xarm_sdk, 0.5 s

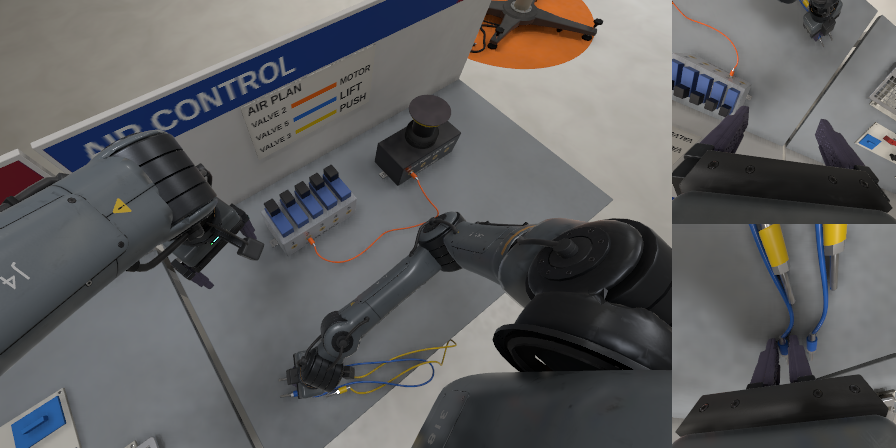R 274 9 17, 23 25 -94, -73 68 0, 17. L 455 -86 396, 0 0 -100, 0 100 0, 94. Base. Camera 197 -50 896, 26 -35 -90, -80 -59 0
right.set_servo_cartesian([273.7, 9.4, 16.9, 179.8, 20.1, -132.9])
right.set_gripper_position(155)
left.set_servo_cartesian([455.2, -86.3, 396.5, -180.0, 0.0, 180.0])
left.set_gripper_position(850)
base.move(0.0, 0.0, 0.0)

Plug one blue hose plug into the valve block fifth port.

right.set_servo_cartesian([274.5, 8.7, 28.0, 179.8, 20.2, -132.9])
right.set_gripper_position(0)
left.set_servo_cartesian([455.3, -86.2, 396.5, -180.0, 0.0, 180.0])
